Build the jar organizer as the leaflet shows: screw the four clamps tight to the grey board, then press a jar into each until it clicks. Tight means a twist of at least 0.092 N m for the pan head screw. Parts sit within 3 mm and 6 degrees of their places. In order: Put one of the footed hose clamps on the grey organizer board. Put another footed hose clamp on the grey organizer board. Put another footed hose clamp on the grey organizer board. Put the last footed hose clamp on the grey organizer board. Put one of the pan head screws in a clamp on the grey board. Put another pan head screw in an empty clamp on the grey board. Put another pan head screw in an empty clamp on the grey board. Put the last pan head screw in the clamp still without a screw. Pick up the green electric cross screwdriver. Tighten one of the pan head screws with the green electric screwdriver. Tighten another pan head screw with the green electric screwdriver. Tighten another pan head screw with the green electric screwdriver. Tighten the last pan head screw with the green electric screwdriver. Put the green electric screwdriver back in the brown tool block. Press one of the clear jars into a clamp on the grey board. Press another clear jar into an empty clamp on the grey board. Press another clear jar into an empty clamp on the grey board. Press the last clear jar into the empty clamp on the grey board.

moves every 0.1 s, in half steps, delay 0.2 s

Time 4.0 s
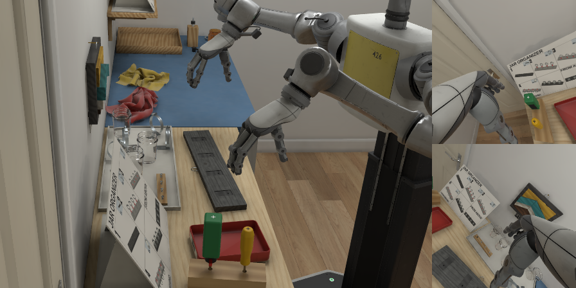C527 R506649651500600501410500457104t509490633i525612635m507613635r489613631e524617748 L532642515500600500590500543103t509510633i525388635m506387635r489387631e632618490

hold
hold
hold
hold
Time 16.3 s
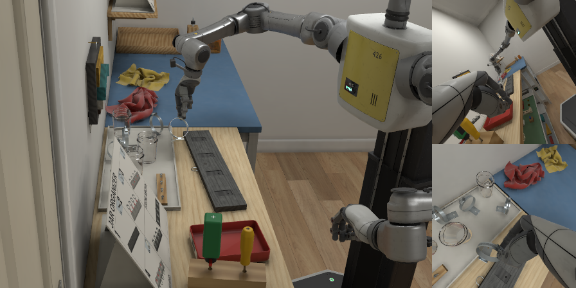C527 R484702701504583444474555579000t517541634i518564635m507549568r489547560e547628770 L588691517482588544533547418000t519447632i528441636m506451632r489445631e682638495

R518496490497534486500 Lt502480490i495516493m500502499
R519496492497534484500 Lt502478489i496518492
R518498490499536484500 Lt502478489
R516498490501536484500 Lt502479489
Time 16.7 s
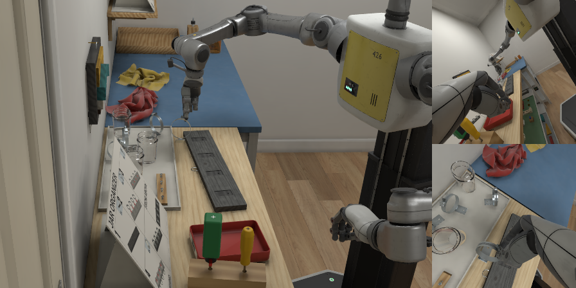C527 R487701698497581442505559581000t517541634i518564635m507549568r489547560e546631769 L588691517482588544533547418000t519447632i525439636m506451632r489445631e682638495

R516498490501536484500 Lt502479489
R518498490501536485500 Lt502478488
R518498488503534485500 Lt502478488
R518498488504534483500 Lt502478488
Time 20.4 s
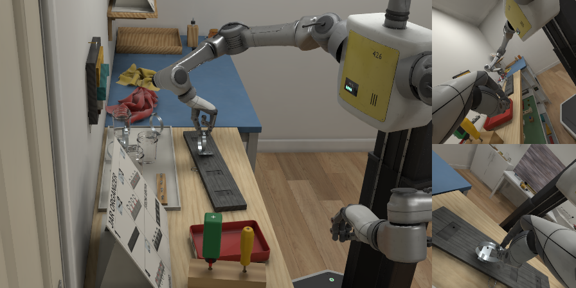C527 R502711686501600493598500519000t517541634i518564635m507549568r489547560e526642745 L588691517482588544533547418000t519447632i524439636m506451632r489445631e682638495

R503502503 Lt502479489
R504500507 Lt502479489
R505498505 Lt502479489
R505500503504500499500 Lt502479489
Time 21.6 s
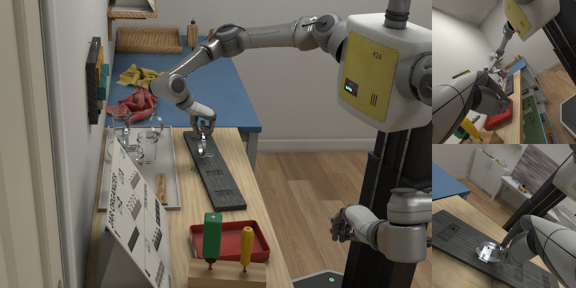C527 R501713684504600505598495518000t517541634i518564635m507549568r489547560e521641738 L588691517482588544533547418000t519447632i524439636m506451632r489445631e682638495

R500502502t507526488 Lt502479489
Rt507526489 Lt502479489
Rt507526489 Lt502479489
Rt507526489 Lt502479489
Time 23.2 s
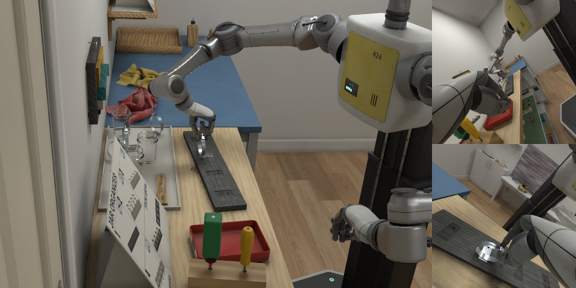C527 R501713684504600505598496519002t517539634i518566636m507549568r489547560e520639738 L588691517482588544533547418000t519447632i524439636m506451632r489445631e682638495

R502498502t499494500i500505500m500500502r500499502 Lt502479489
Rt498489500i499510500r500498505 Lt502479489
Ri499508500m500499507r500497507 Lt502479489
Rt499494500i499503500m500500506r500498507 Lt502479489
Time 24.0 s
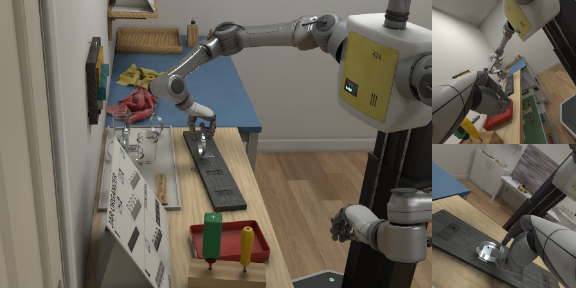C527 R501713684504600505598496519018t515528634i517575635m507548576r489543570e520639738 L588691517482588544533547418000t519447632i524439636m506451632r489445631e682638495

Rm500500502 Lt502479489
R500492502500502500500t500498500i500502500 Lt502479489
R500478502 Lt502479489
R499466504500504500500 Lt502479489
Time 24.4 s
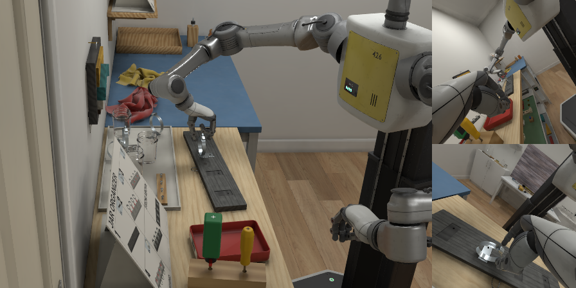C527 R501713684504600505598495518017t515527634i517574635m507547580r489543571e520639738 L588691517482588544533547418000t519447632i524439636m506451632r489445631e682638495

R494464510500514500500 Lt502479489
R489464517500526500500 Lt502479489
R483466524498532500500 Lt502479489
R479468527498536500500 Lt502479489
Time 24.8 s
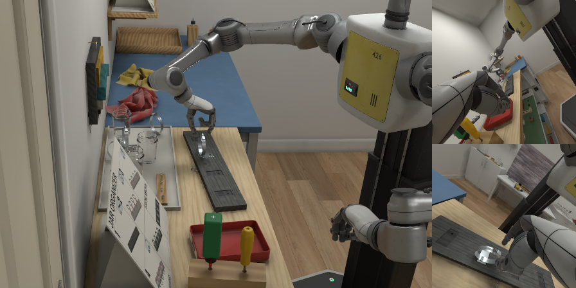C527 R499705686504600504600496505020t514525634i517576635m507547580r489543571e521635741 L588691517482588544532547418000t519447632i524439636m506451632r489445631e682638495

R478472529498538500500 Lt502479489
R478476529500538500500 Lt502479489
R478478529500540500500 Lt502479489
R478480529498540502500 Lt502479489
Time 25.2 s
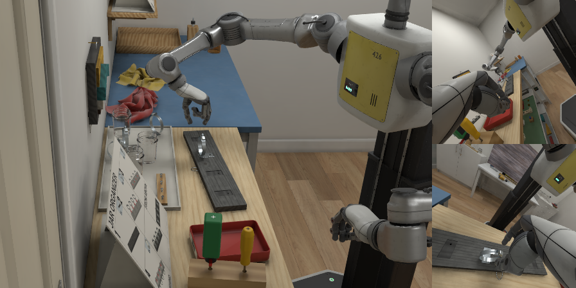C527 R494699692505600503597496477020t514525634i517576635m507547580r489543571e525632747 L588691517482588544533547418000t519447632i524439636m506451632r489445631e682638495

R478482529498538502500 Lt502479489
R478484529500538502500 Lt502479489
R476486530500538500500 Lt502479489
R476486530498538502500 Lt502479489
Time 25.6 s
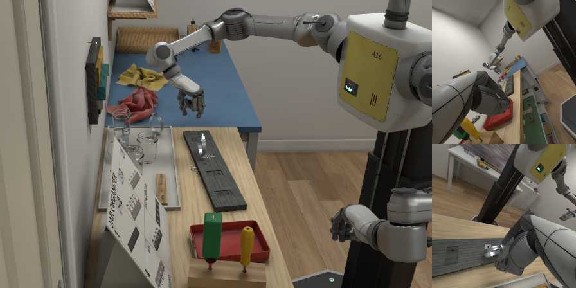C527 R489696697505600501588496453020t514525634i517576635m507547580r489543571e529629753 L588691517482588544533547418000t519447632i524439636m506451632r489445631e682638495

R476490532498538502500 Lt502479489
R476490532500538502500 Lt502479489
R478490531500538502500 Lt502479489
R478490529500540502500 Lt502479489
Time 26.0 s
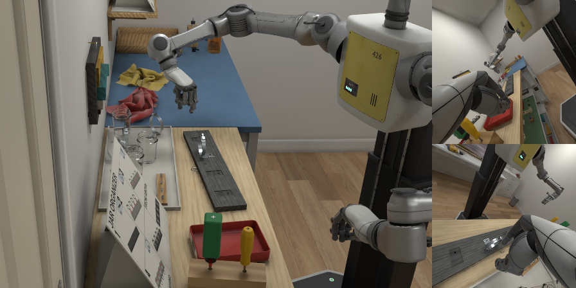C527 R483693704504600500569497428020t514525634i517576635m507547580r489543571e533627758 L588691517482588544533547418000t519447632i524439636m506451632r489445631e682638495

R478494529498538502500 Lt502479489
R476494530498538502500 Lt502479489
R476496532500538502500 Lt502479489
R476496530500538502500 Lt502479489
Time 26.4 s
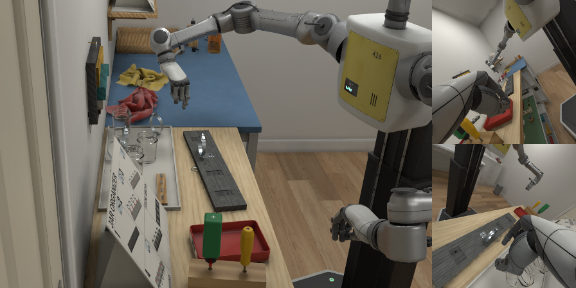C527 R478692710503600498549497413020t514525634i517576635m507547580r489543571e537625762 L588691517482588544533547418000t519447632i524439636m506451632r489445631e682638495

R478496529500538502500 Lt502479489
R478496529500540502500 Lt502479489
R476498530500540502500 Lt502479489
R478500529500538502500 Lt502479489
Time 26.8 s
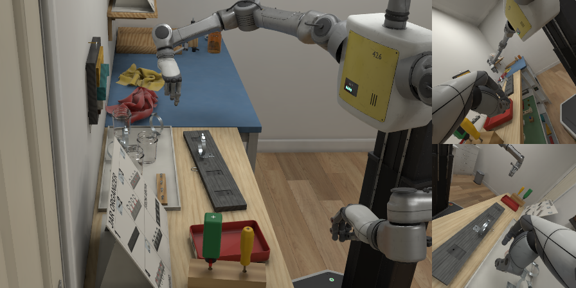C527 R472692717502600498518498402020t514525634i517576635m507547580r489543571e540623765 L588691517482588544533547418000t519447632i524439636m506451632r489445631e682638495

R478500529500538502500 Lt502479489
R478500529500538502500 Lt502479489
R478502529500538502500 Lt502479489
R478504529500538502500 Lt502479489
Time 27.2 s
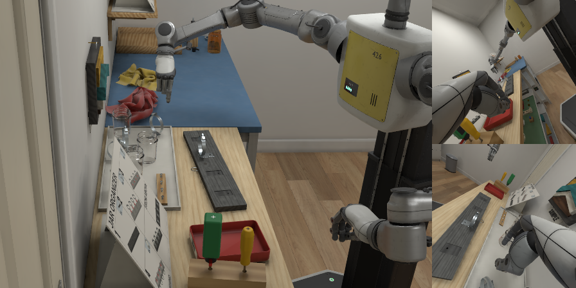C527 R466692723502600498490498401020t514525634i517576635m507547580r489543571e544621768 L588691517482588544533547418000t519447632i524439636m506451632r489445631e682638495

R478506529502538502500 Lt502479489
R477508527502538502500 Lt502479489
R479510527500540502500 Lt502479489
R479512527500540502500 Lt502479489
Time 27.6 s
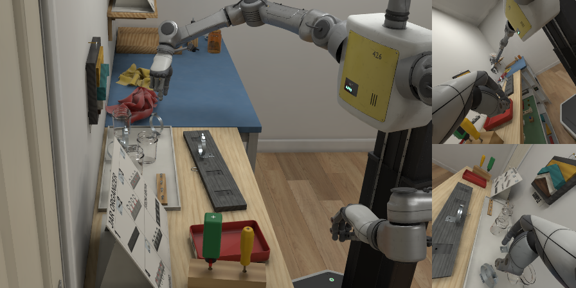C527 R462694729501600499465499406020t514525634i517576635m507547580r489543571e546620770 L588691517482588544533547418000t519447632i524439636m506451632r489445631e682638495

R479514527502538502500 Lt502479489
R481516525502536502500 Lt502479489
R482518522502534502500 Lt502479489
R485520517500530502500 Lt502479489
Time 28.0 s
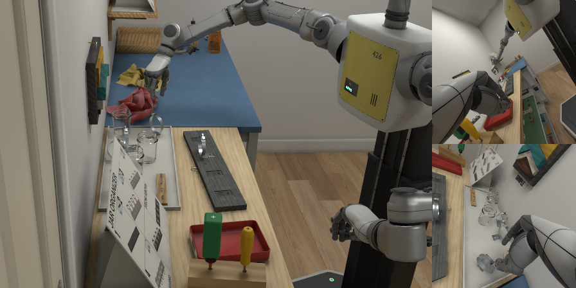C527 R456698735501600499438500422020t514525634i517576635m507547580r489543571e548619771 L588691517482588544533547418000t519447632i524439636m506451632r489445631e682638495

R490518512500522502500 Lt502479489
R497512507502514502500 Lt502479489
Lt502479489
R502498502500502502500 Lt502479489
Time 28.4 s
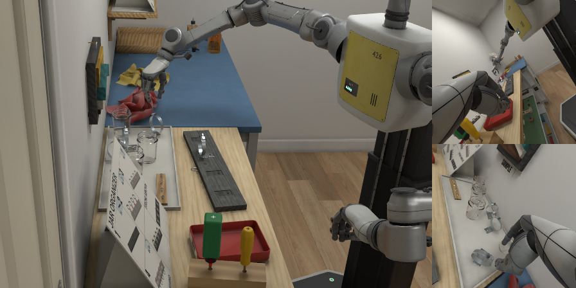C527 R454701737500600500427500431020t514525634i517576635m507547580r489543571e548619771 L588691517482588544533547418000t519447632i524439636m506451632r489445631e682638495

Lt502479489
Lt502479489
Lt502479489
Lt502479489
Lt502479489
R502500500 Lt502479489
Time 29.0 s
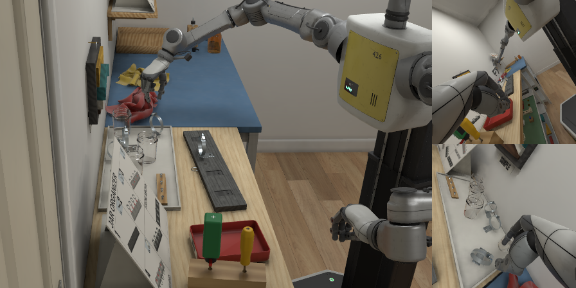C527 R454701737500600500427500432020t514525634i517576635m507547580r489543571e548619771 L588691517482588544533547418000t519447632i524439636m506451632r489445631e682638495

R502514498 Lt502479489
R503530495500498500500 Lt502479489
R503544495 Lt502479489
R502550498 Lt502479489
R502542500502500500500 Lt502479489
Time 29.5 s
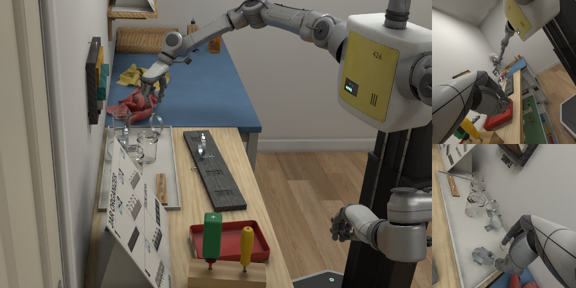C527 R454709737500600500427500431020t514525634i517576635m507547580r489543571e548624771 L588691517482588544533547418000t519447632i524439636m506451632r489445631e682638495

R502530500 Lt502479489
R502520500 Lt502479489
R504514499 Lt502479489
R502508500 Lt502479489
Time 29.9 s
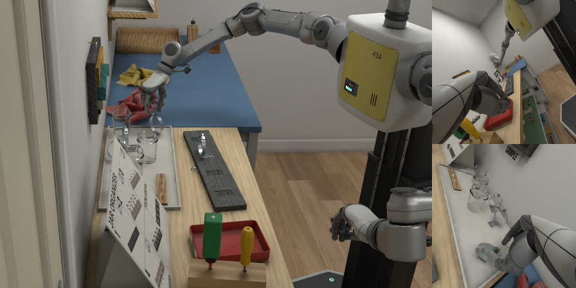C527 R454715737500600500427501431020t514525634i517576635m507547580r489543571e546629769 L588691517482588544533547418000t519447632i524439636m506451632r489445631e682638495

Lt502479489
Lt502479489
Rt500501500i499499500 Lt502479489
Rt501505500i500496500 Lt502479489
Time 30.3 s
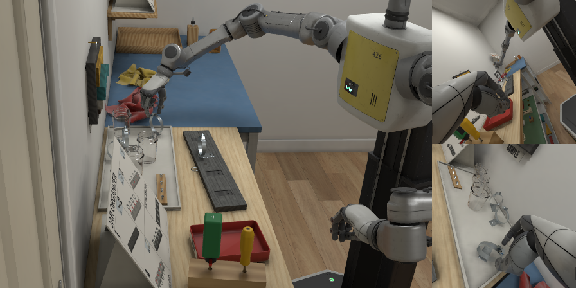C527 R453716737500600500427501431020t514525634i517576635m507547580r489543571e546630769 L588691517482588544533547418000t519447632i524439636m506451632r489445631e682638495

Lt502479489
Rt501504500i500495500 Lt502479489
Rt501503500i500495500 Lt502479489
Rt501503500i500495500 Lt502479489
Ri500495500 Lt502479489
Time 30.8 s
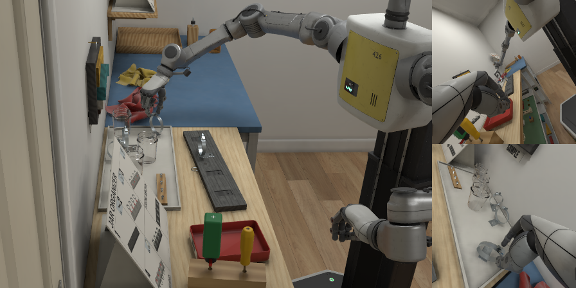C527 R453716737500600500427500431012t515531634i517570635m507547580r489543571e546630769 L588691517482588544533547418000t519447632i524439636m506451632r489445631e682638495

Rt500503500i500495500 Lt502479489
Rt500503500i500495500 Lt502479489
Rt501503500i501495500 Lt502479489
Rt501503500i501495500 Lt502479489
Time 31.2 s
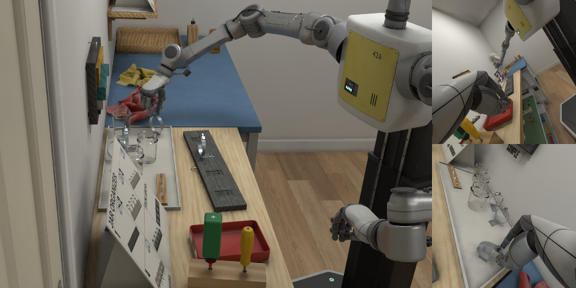C527 R453716737500600500427500431004t516535634i517564636m507547580r489543571e546630769 L588691517482588544533547418000t519447632i524439636m506451632r489445631e682638495

Rt500504500i500498500 Lt502479489
Rt500508498i501491497m500500499 Lt502479489
Rt502519493i504480491m500500497r500500497 Lt502479489
Rt503528488i506471485m500500496 Lt502479489
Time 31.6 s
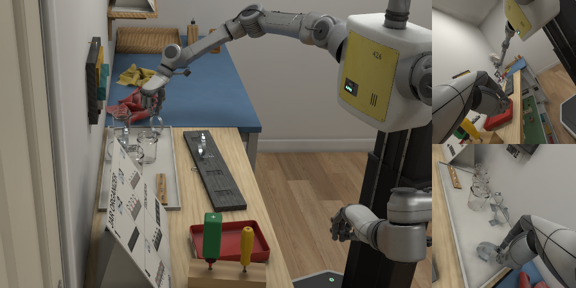C527 R453716737500600500427500431002t516536634i517562636m507547580r489543571e546630769 L588691517482588544533547418000t519447632i524439636m506451632r489445631e682638495

Rt503528488r500500497 Lt502479489
Rt503528488m500500497r500500497 Lt502479489
R504492501t503528488i505473487m500500497r500500497 Lt502479489
R502488502t503528488m500500497r500500497 Lt502479489
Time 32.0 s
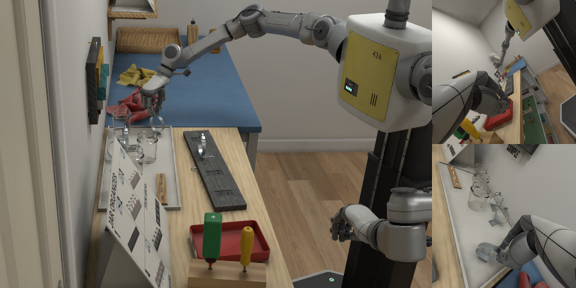C527 R454716737500600500427501431000t516537634i517560635m507547575r489543567e546630769 L588691517482588544533547418000t519447632i524439636m506451632r489445631e682638495

R502482500t503528488m500500497r500501497 Lt502479489
R502476500t503527488m500500497r500501497 Lt502479489
R502468500t503527488m500500497r500501497 Lt502479489
R502464500t503527489i506472486m500500497r500501498 Lt502479489
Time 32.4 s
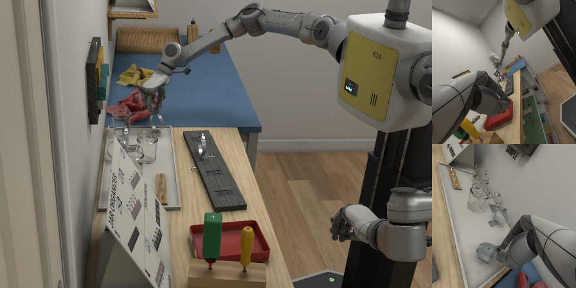C527 R454713737500600500427500431000t516538634i517561635m507547572r489544563e547628770 L588691517482588544533547418000t519447632i524439636m506451632r489445631e682638495

R504476499t503527489m500500497 Lt502479489
Rt503527489m500501498r500501499 Lt502479489
Rt503527489m500501498r499501499 Lt502479489
Rt503527489 Lt502479489
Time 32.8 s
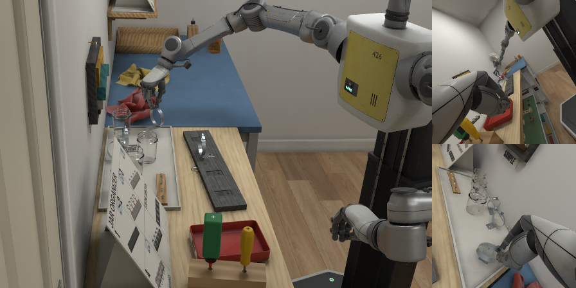C527 R454709737500600501427501431000t516538634i517561635m507548569r489546561e547624770 L588691517482588544533547418000t519447632i524439636m506451632r489445631e682638495

Rt503527489 Lt502479489
R502496502t503527489 Lt502479489
Rt503527489 Lt502479489
R504492499500498500500t503527489 Lt502479489
R507480492500492500500t503527489 Lt502479489
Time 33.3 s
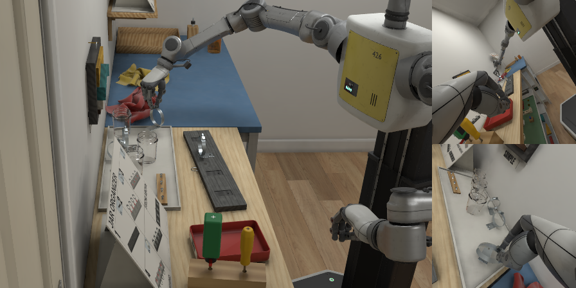C527 R454709737500600500427501431001t516538634i517561635m507548568r488546560e547624770 L588691517482588544533547418000t519447632i524439636m506451632r489445631e682638495

R511464485500486500500t503527489 Lt502479489
R518452478500476500500t503527489 Lt502479489
R523444473500470500500t503527489 Lt502479489
R527446465500464500500t503527489 Lt502479489
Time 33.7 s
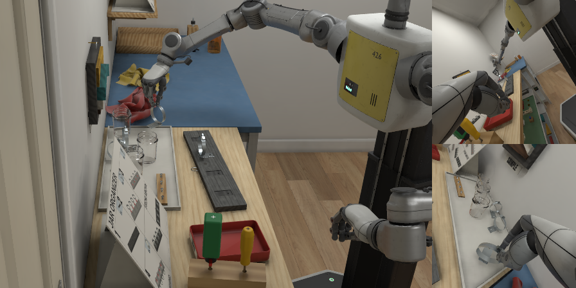C527 R456701733500600501437501422001t516538634i517561635m507548568r488546560e548621771 L588691517482588544533547418000t519447632i524439636m506451632r489445631e682638495

R528452461500462500500t503527489 Lt502479489
R530460459500462500500t503527489 Lt502479489
R532464458500462500500t503527489 Lt502479489
R532468458500462500500t503527489 Lt502479489
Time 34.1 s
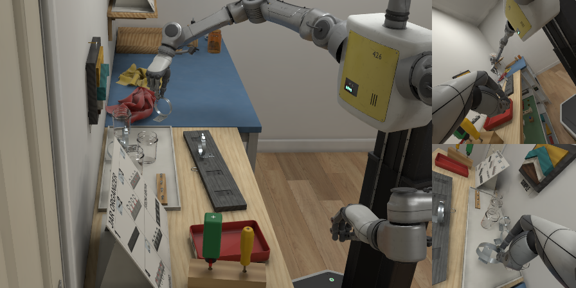C527 R462692725499600501460501408001t516538634i517561635m507548568r488546560e548616771 L588691517482588544533547418000t519447632i524439636m506451632r489445631e682638495

R532472458500462498500t503527489 Lt502479489
R532476458500462498500t503527489 Lt502479489
R532480456500462498500t503527489 Lt502479489
R532482456500460500500t503527489 Lt502479489
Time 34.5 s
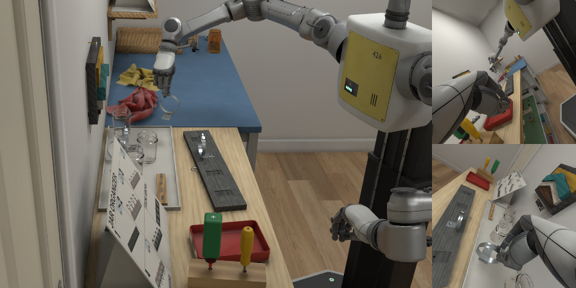C527 R467687717499600501484501401001t516538634i517561635m507548568r488546560e546615770 L588691517482588544533547418000t519447632i524439636m506451632r489445631e682638495

R532484456500460500500t503527489 Lt502479489
R533486456500462500500t503527489 Lt502479489
R533490456500462498500t503527489 Lt502479489
R532492458500462500500t503527489 Lt502479489
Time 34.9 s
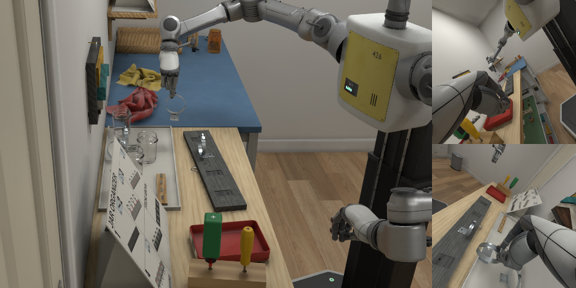C527 R474684708498600501513501401001t516538634i517561635m507548568r488546560e543616767 L588691517482588544533547418000t519447632i524439636m506451632r489445631e682638495

R532492456498462500500t503527489 Lt502479489
R533494456500462500500t503527489 Lt502479489
R533496456500462500500t503527489 Lt502479489
R532498456500464498500t503527489 Lt502479489
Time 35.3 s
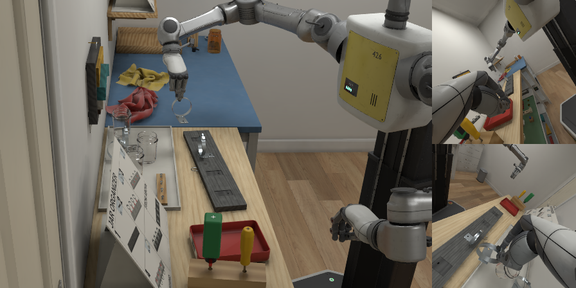C527 R480683699497600500540502408001t516538634i517561635m507548568r488546560e539618764 L588691517482588544533547418000t519447632i524439636m506451632r489445631e682638495

R532500458500464498500t503527489 Lt502479489
R534502458500462500500t503527489 Lt502479489
R534502458500462500500t503527489 Lt502479489
R532504458500462500500t503527489 Lt502479489
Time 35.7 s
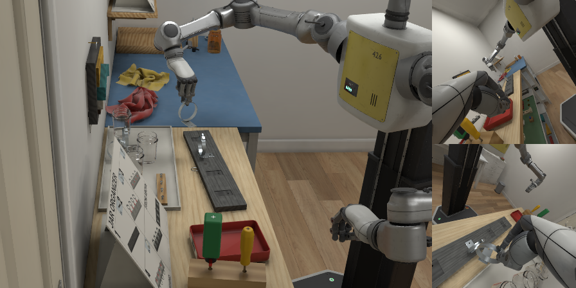C527 R487683689497600499563501423001t516538634i517561635m507548568r488546560e534622759 L588691517482588544533547418000t519447632i524439636m506451632r489445631e682638495

R532506456498462500500t503527489 Lt502479489
R532510456498462500500t503527489 Lt502479489
R532510458500464500500t503527489 Lt502479489
R532512458500464500500t502527489 Lt502479489
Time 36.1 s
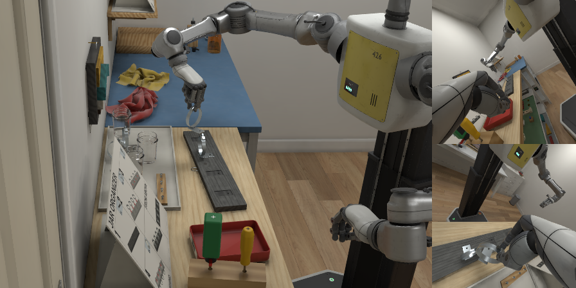C527 R493685680497600498583502444001t516538634i517560635m507548568r488546560e528626753 L588691517482588544533547418000t519447632i524439636m506451632r489445631e682638495

R532514458500462500500t502527489 Lt502479489
R530518461500462500500t502527489 Lt502479489
R530522461500462500500t502527489 Lt502479489
R530524461500462500500t502527489 Lt502479489
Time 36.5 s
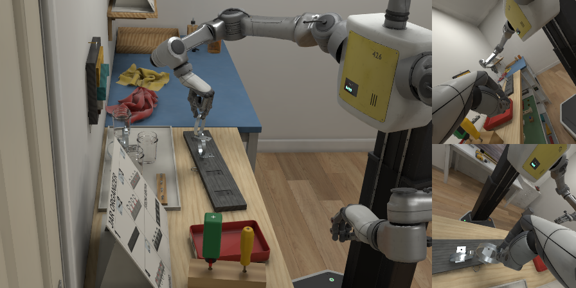C527 R500689670497600497596502472001t516538634i517560635m507548568r488546560e523630745 L588691517482588544533547418000t519447632i524439636m506451632r489445631e682638495

R530528461500462500500t502527489 Lt502479489
R530534461498464500500t502527489 Lt502479489
R529538463498464500500t502527489 Lt502479489
R526542468500466500500t502527489 Lt502479489
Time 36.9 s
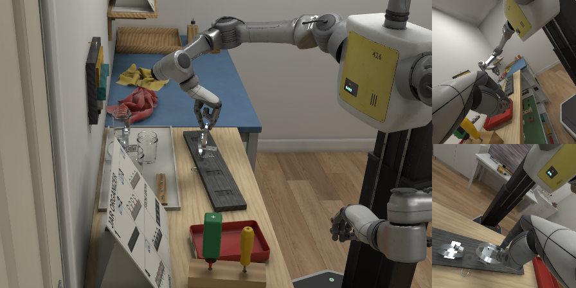C527 R506696661498600495600502499001t516538634i517560635m507548568r488546560e518636735 L588691517482588544533547418000t519447632i524439636m506451632r489445631e682638495

R521542475500470500500t502527489 Lt502479489
R515538483500478500500t502527489 Lt502479489
R510532492500488500500t502527489 Lt502479489
R505526497500494500500t502527489 Lt502479489
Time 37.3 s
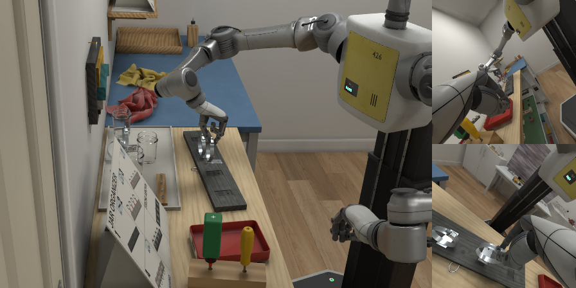C527 R510705656499600495598501519001t516538634i517560635m507548568r488546560e515641727 L588691517482588544533547418000t519447632i524439636m506451632r489445631e682638495

R502522502t502527489 Lt502479489
R501512504t502527489 Lt502479489
Rt502527489 Lt502479489
Rt502527489 Lt502479489
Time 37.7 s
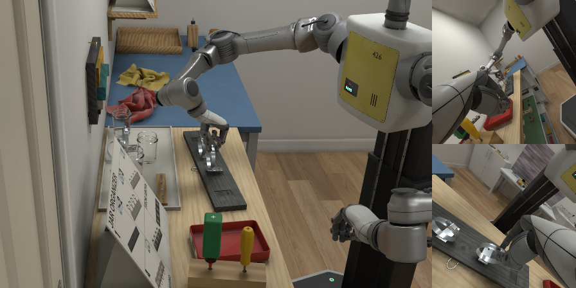C527 R510709656500600495598501521001t516538634i517560635m507548568r488546560e516644725 L588691517482588544533547418000t519447632i524439636m506451632r489445631e682638495

R502498502t502527489 Lt502479489
Rt502527489 Lt502479489
Rt502527489 Lt502479489
Rt502527489 Lt502479489
Rt502527489 Lt502479489
Rt502527489 Lt502479489
R500500502498500500500t502527489 Lt502479489
R499506504496502501500t502527489 Lt502479489
R499508506496502499500t502527489 Lt502479489
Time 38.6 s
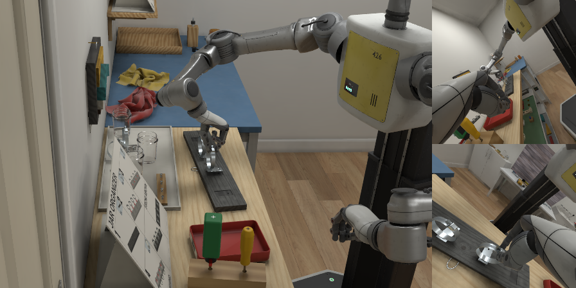C527 R510709655499600494598502521001t516538634i517560635m507548568r488546560e516644725 L588691517482588544532547418000t519447632i524439636m506451632r489445631e682638495

R501508506t502527489 Lt502479489
R503506503t502527489 Lt502479489
R502506502t502527489 Lt502479489
Rt502527489 Lt502479489
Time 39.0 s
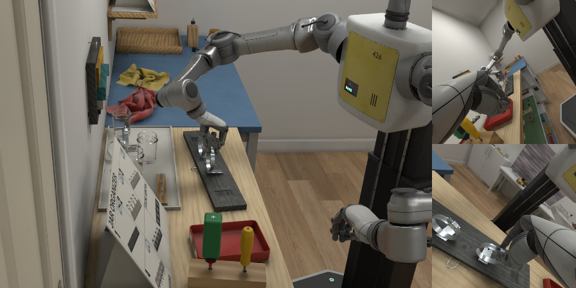C527 R510711656500600493598501520001t516538634i517560635m507548568r488546560e516645726 L588691517482588544533547418000t519447632i524439636m506451632r489445631e682638495

R503500505t502527489 Lt502479489
R504500507t502527489 Lt502479489
R503500505502500500500t502527489 Lt502479489
R502500502506500499500t502527489 Lt502479489
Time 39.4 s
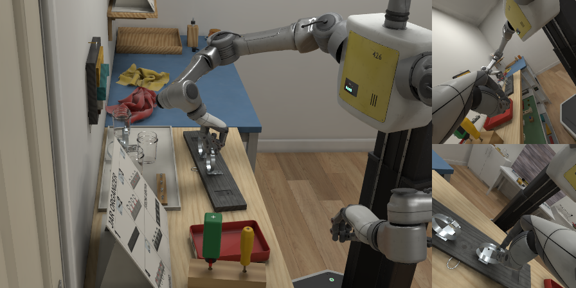C527 R510712656500600493598502520001t516538634i517560635m507548568r488546560e517645727 L588691517482588544532547418000t519447632i524439636m506451632r489445631e682638495

R501502494510500498500t502527489 Lt502479489
R498504490512500497500t502527489 Lt502479489
R498506490513500495500t502527489 Lt502479489
R498504490511500496500t502527489 Lt502479489
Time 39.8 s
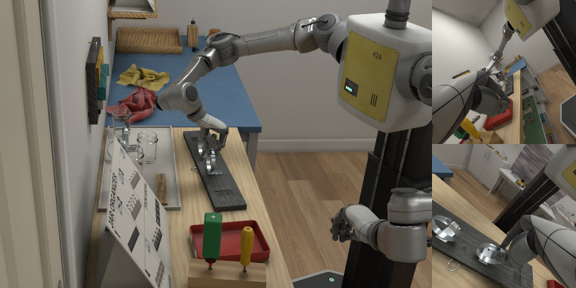C527 R510713655502600500598498520001t516538634i517560635m507548568r488546560e515646723 L588691517482588544533547418000t519447632i524439636m506451632r489445631e682638495

R497502495t502527488 Lt502479489
R500502498t502527488 Lt502479489
Rt502527489 Lt502479489
R500500502t502527489 Lt502479489
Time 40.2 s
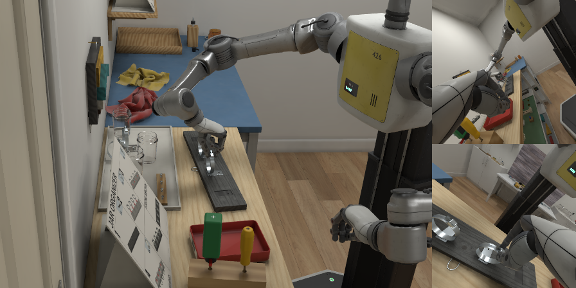C527 R510713654504600504598496520001t516538633i517560635m507548568r488546560e514647718 L588691517482588544532547418000t519447632i524439636m506451632r489445631e682638495

Rt502527489 Lt502479489
Rt502527489 Lt502479489
Rt502527489 Lt502479489
Rt502527489 Lt502479489
Rt502527489 Lt502479489
Rt502527489 Lt502479489
Rt502527489 Lt502479489
Rt502527489 Lt502479489
Rt502527489 Lt502479489
Rt501514495i503485494 Lt502479489
Rt500499500i500499500 Lt502479489
Ri500501500 Lt502479489
